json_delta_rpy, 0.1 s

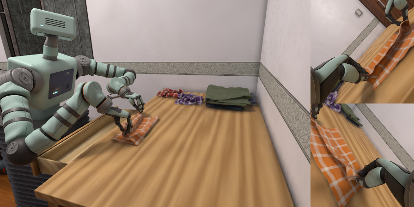R 564 -218 818, 8 2 -100, 97 21 9, 0, tips 14 35 104, 18 46 106, 5 43 105. L 559 16 819, 45 -15 -88, -84 28 -47, 0, tips 12 -36 105, 18 -41 105, 4 -37 105. Base. Camera 843 -876 1160, -22 93 -31, 98 21 -4

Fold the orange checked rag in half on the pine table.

{"right": {"position": {"x": 0.2, "y": -0.1, "z": -5.3}, "rotation": {"roll": -0.2, "pitch": -0.2, "yaw": 0.4}}, "left": {"position": {"x": -0.1, "y": 0.1, "z": -5.1}, "rotation": {"roll": -0.1, "pitch": -0.9, "yaw": 0.0}}}
